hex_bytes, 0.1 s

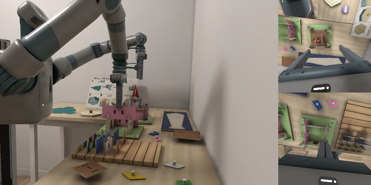R -95 186 1054, 0 100 0, -15 0 -99, 2. L 4 52 1442, 0 100 0, -11 0 99, 128. Base. Camera 340, 0 11 99, 100 -3 0

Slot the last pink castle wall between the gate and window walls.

7FF7FD825800800800FFD800800800800800800000800800800
